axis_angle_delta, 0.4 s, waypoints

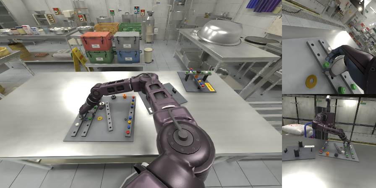R 537 -122 34, 2 4 -100, 48 88 5, 25, tips 12 21 105, 20 58 106, 5 58 105, -9 34 55, -18 33 50. Base. Head -52 44. Camera 102 -67 535, 44 -57 -70, -79 -61 0

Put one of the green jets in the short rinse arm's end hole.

position: 0.0 0.0 0.0; gripper: 1.2; thumb: 0.0 0.7 0.0; index: 0.0 -0.7 0.0; middle: 0.0 -0.5 0.0; ring: 0.0 0.0 0.0; little: 0.0 0.0 -0.1
base: 0.0 0.0 0.0
